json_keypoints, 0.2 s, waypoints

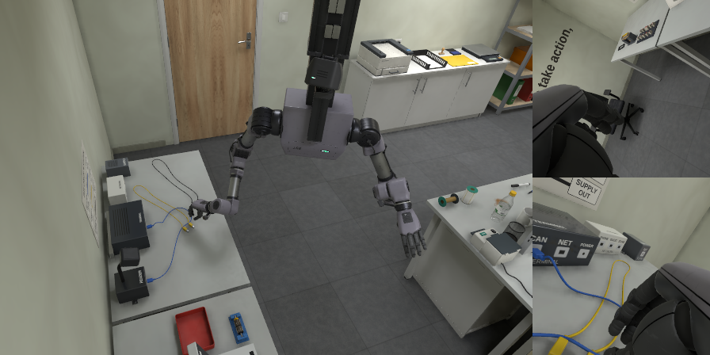R 94 -554 78, -2 -36 -93, -53 -79 31, 12, tips 15 34 124, 22 60 125, 5 61 125, -11 40 66, -27 37 60. L 416 401 427, 14 41 -90, -99 3 -14, 96, tips 15 12 123, 26 -105 124, 5 -106 125, -16 -106 122, -40 -102 103. Base. Camera 1417 -109 1535, -76 -5 -65, -11 99 6
{"right": {"points": [96.8, -511.6, 190.5, 102.8, -541.8, 73.4, 86.0, -566.9, 83.3], "thumb": [15.2, 33.7, 124.4], "index": [21.6, 60.4, 125.1], "middle": [5.0, 60.5, 125.0], "ring": [-11.3, 39.7, 66.1], "little": [-27.0, 37.2, 59.5]}, "left": {"points": [399.0, 352.8, 535.6, 358.3, 403.4, 419.2, 473.2, 399.4, 435.1], "thumb": [15.0, 12.0, 123.1], "index": [25.9, -105.4, 124.4], "middle": [5.0, -106.2, 125.3], "ring": [-16.1, -106.3, 121.7], "little": [-39.7, -102.0, 103.2]}, "base": [0.0, 0.0, 0.000]}

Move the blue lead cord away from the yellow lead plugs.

{"right": {"points": [94.6, -519.7, 175.4, 101.1, -547.4, 57.8, 84.1, -572.6, 67.1], "thumb": [15.3, 33.4, 124.5], "index": [21.5, 60.6, 125.1], "middle": [5.0, 60.6, 125.0], "ring": [-11.3, 39.6, 66.7], "little": [-27.0, 37.4, 60.4]}, "left": {"thumb": [15.0, 11.9, 123.1]}}
